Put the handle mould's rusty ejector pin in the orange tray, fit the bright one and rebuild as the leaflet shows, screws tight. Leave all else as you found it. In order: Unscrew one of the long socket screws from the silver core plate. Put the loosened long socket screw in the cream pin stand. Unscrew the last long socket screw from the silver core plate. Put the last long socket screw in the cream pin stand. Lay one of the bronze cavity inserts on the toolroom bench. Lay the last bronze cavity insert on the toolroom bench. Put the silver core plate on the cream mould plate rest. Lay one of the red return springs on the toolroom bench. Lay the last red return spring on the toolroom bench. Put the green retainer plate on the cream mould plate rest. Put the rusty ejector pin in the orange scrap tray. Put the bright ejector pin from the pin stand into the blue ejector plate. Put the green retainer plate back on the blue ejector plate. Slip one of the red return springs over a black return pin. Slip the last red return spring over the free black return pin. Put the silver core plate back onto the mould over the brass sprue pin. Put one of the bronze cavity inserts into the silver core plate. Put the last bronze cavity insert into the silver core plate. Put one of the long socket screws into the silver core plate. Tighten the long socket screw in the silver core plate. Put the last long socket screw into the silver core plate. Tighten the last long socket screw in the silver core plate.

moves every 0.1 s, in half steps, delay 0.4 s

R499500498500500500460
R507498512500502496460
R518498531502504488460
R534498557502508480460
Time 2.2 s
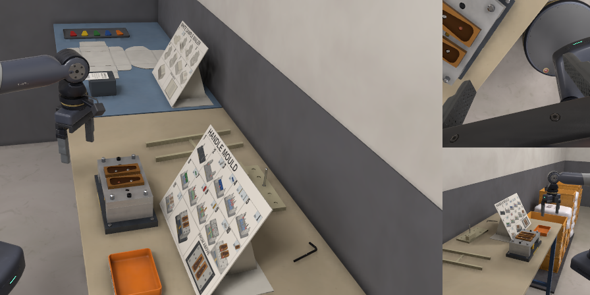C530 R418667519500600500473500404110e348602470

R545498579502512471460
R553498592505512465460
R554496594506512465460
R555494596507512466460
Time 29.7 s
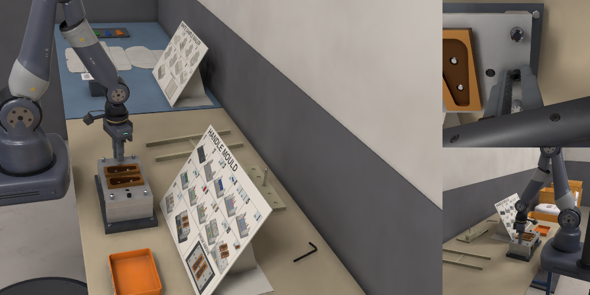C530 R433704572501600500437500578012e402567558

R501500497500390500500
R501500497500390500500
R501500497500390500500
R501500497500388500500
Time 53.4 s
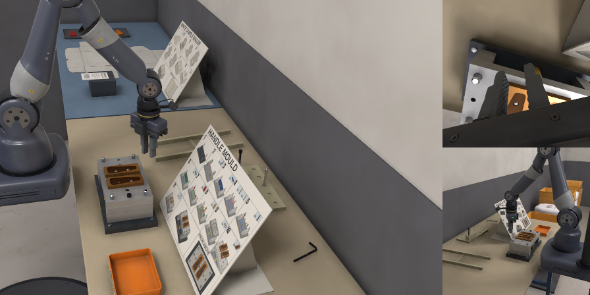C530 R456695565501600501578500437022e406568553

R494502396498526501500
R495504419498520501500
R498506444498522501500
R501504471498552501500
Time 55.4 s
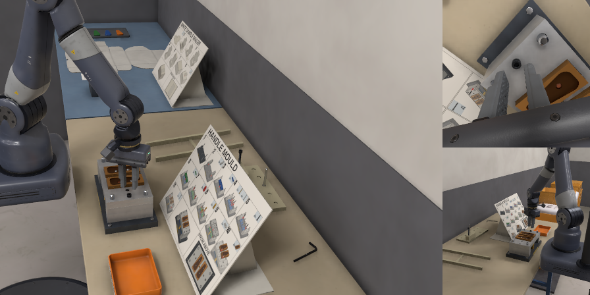C530 R450697524501600500404501527022e403567537

R500512500
R499524498500502500500
R498530496
R499528498
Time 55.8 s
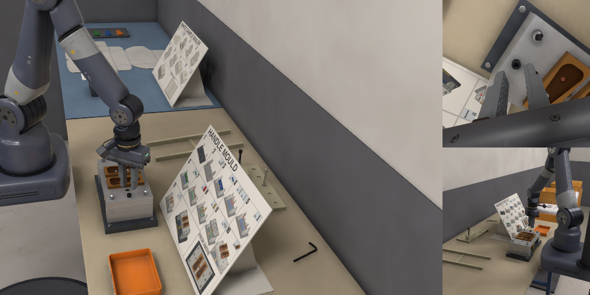C530 R450696524501600500406501535022e403567537

R499520498
R500512500
R498506501
hold
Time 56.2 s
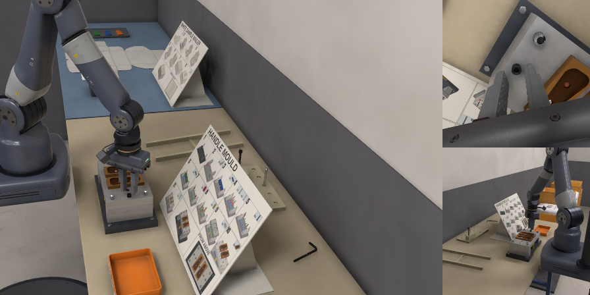C530 R450701523500600500407500536022e408569535

hold
R500498500500500500478
hold
hold
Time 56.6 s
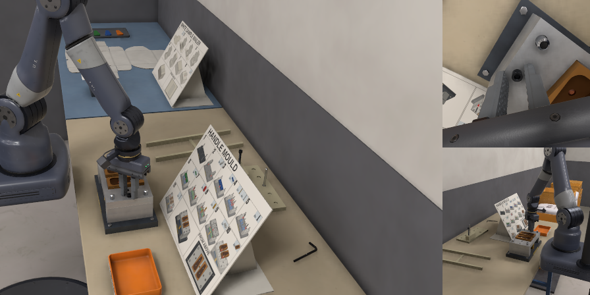C530 R450704523500600500407500536022e411571535

hold
R499500498500492500500
R499500498500454500500
R499500498500412500500
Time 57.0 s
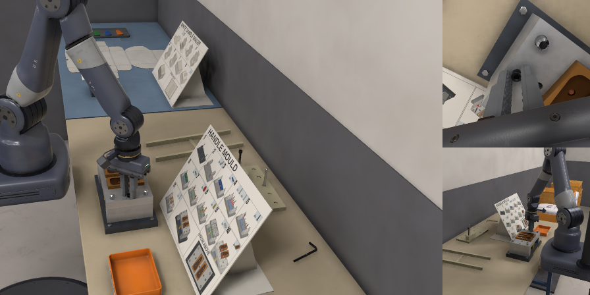C530 R450704523500600500407500536012e411571535

R499500498500394500500
R499500498500390500500
R499500498500390500500
R499500498500390500500
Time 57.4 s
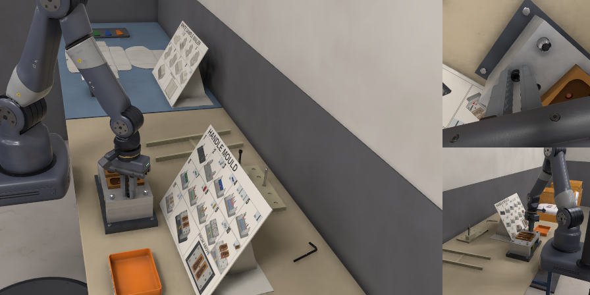C530 R450704523500600500402500521011e411571535

R499500498500388500500
R499500498500388500500
R499500498500390500500
R499500498500390500500
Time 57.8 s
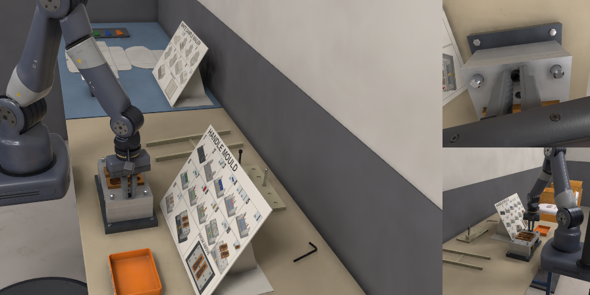C530 R450704524500600500417500444011e411571534

R499500498500390500500
R499500498500390500500
R499500498500390500500
R499500498500388500500
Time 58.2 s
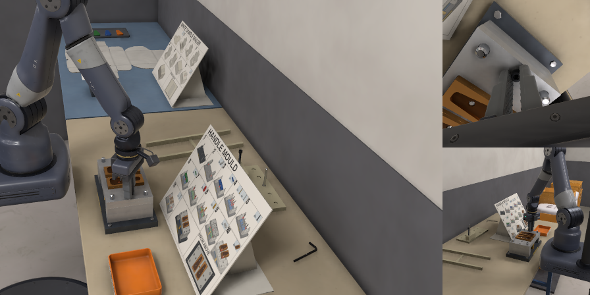C530 R450704524500600500487500401011e411571535

R499500498500390500500
R499500498500390500500
R499500498500390500500
R499500498500390500500
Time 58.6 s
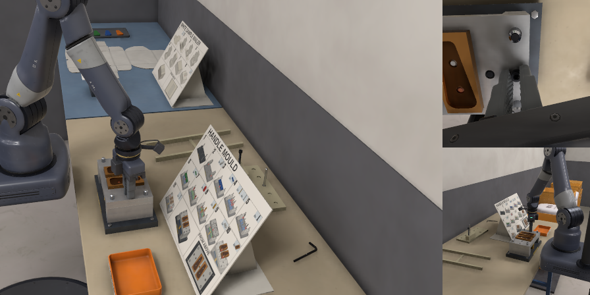C530 R450704524500600500565500424011e411571535

R499500498502390499500
R501500497502390499500
R501500497499388498500
R501500497499406498514
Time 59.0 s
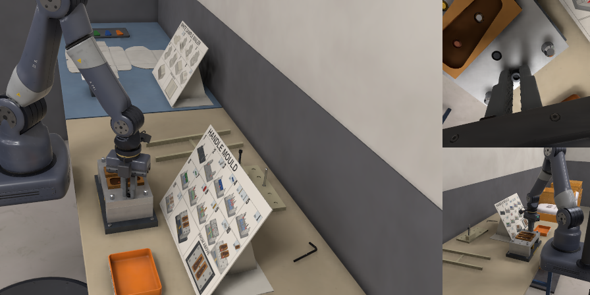C530 R450704524500600500600500497011e411571535

R501500497499482498506
R501500497499566498500
R497500499500604500500
R498500501500610500500
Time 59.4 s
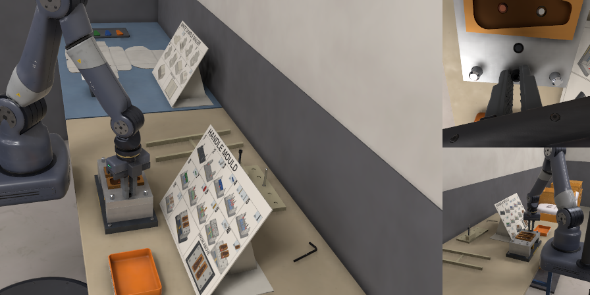C530 R450704524500600501569500572011e411571534

R500500500500610500500
R500498500500608500500
R499498498501610502500
R498500501501610502500
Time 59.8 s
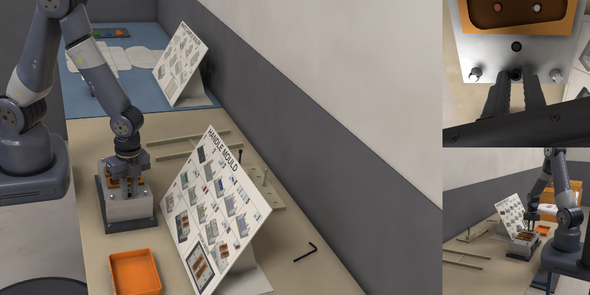C530 R450704523500600500586500551017e410571534

R498500501500610500500
R500500500500610500500
R500500500500610500500
R500500500500610500500
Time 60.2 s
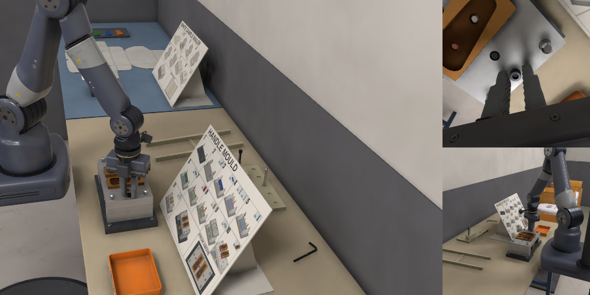C530 R450704523500600500596500471017e410571534

R498498501500608500500
R499498498500608500500
R499500498500610500500
R500500500500610500500
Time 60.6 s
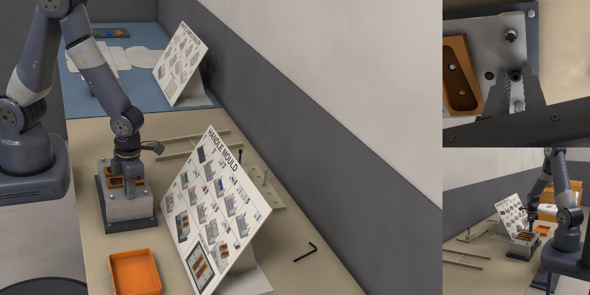C530 R450704523500600500532500405017e411571535

R498500501502612499500
R500500500502610499500
R500500500500610500500
R500500500501608502500
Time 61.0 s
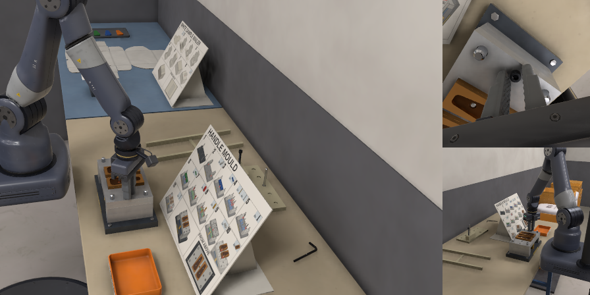C530 R450704523500600500462500408017e410571535

R498498501500610500500
R499498498500612500500
R500500500500610500500
R500500500500610500500
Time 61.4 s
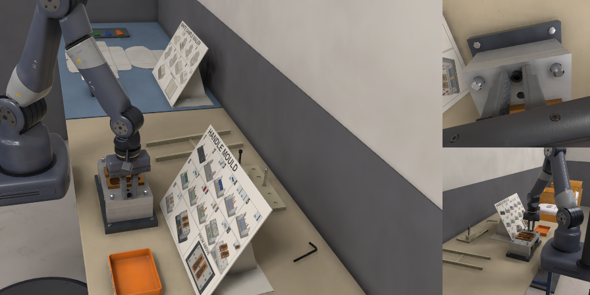C530 R450704523500600500406500467017e410571534

R498500501500610500500
R497500499500610500500
R499500498500610500500
R500498500500602500500
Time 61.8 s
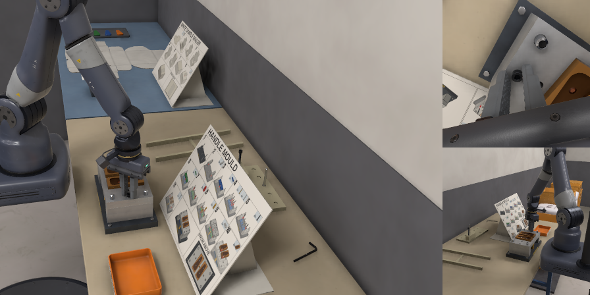C530 R450704523500600500413500549017e411571534

R500498500500564500500
hold
hold
hold
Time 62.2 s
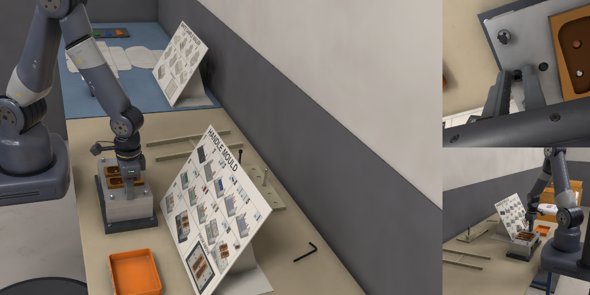C530 R450704523500600500477500597017e410571534

hold
hold
R500502500
hold
hold
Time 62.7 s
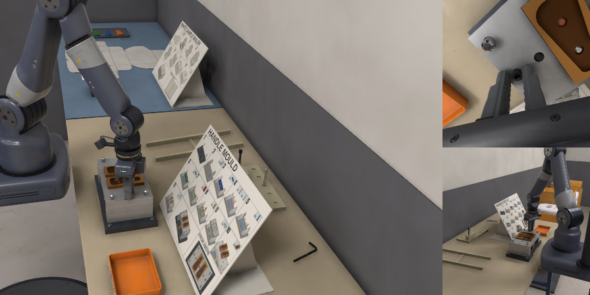C530 R450704523500600500505500600017e410571534

hold
R498500501500454500482
R498498501500408500500
R500498500500390500500
R499498498500390500500
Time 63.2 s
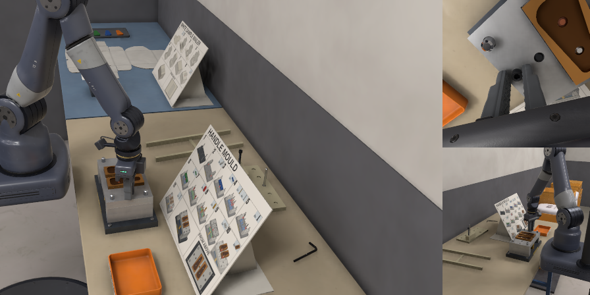C530 R450704523500600500505500600017e411571534

R499498498500390500500
R499498498500392500500
R499498498500390500500
R499498498500390500500
